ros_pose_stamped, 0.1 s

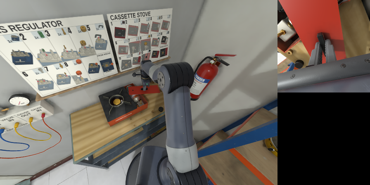R 563 251 932, 2 2 -100, 93 38 2, 11. Base. Camera 18 172 1497, 65 15 -75, 23 -97 0
pose: {position: {x: 0.5632, y: 0.2509, z: 0.9318}, orientation: {x: 0.557, y: 0.830, z: 0.012, w: 0.002}}
gripper: {position: 0.0108}
base: {forward: 0.0000, left: 0.0000, turn_left: 0.000}

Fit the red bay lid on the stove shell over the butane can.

pose: {position: {x: 0.5585, y: 0.2565, z: 0.9336}, orientation: {x: 0.487, y: 0.873, z: 0.010, w: 0.002}}
gripper: {position: 0.0005}
